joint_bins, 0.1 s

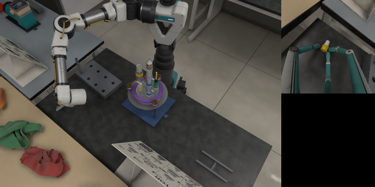R joints 111 44 -126 76 -104 96 48, 578 -485 17, -20 -64 -74, -95 30 0, 25, tips 0 -40 199, 7 4 200, -8 4 200. Torso joints 222. Base. Camera 1116 190 1130, -54 -18 -82, -29 96 -2

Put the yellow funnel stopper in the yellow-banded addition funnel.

128 128 128 128 128 128 128 36 128 132 128 128 128 128 128 128 128 128 128 128 128
